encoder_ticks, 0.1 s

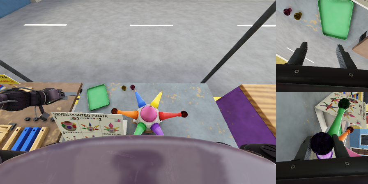R joints 37 94 -125 124 10 33 -72, 129 -180 951, 20 88 -43, 20 39 90, 43. L joints 87 116 -98 126 -44 5 -65, 394 403 1088, 55 -26 -80, -14 91 -39, 62. Torso joints 861. Base. Head 0 57. Camera 119 0 1558, 54 0 -84, 0 -100 0
2470,3123,623,3458,2162,2426,1227,43,3033,3363,932,3485,1546,2100,1307,62,861,0,0,2048,2047,2701

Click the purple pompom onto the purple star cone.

2464,3134,620,3464,2164,2426,1217,37,3033,3365,933,3486,1545,2100,1307,62,861,0,0,2048,2047,2701
